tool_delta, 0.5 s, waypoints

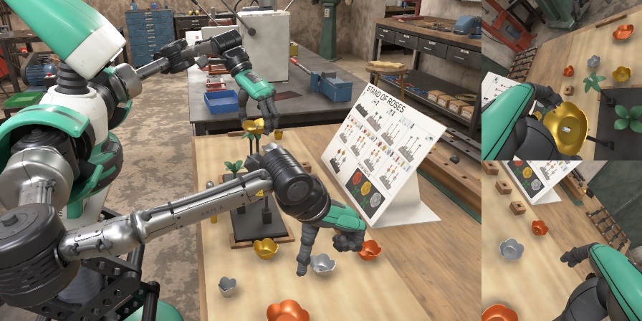R 130 434 510, 1 100 0, 84 -1 54, 96, tips 15 -10 123, 23 104 125, 6 105 125, -10 41 66, -21 39 59. L 26 345 913, 3 100 1, -71 1 70, 69, tips 15 -4 124, 23 -89 125, 6 -88 125, -10 -42 60, -22 -40 55. Base. Camera 598, -2 44 90, 100 4 0

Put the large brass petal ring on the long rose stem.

R521453562500500486491t500507501i501494500m500493499r500500500l500500500 L500500489500500500508t500505500i500496500m500496500r500502500l501499499 B500500500
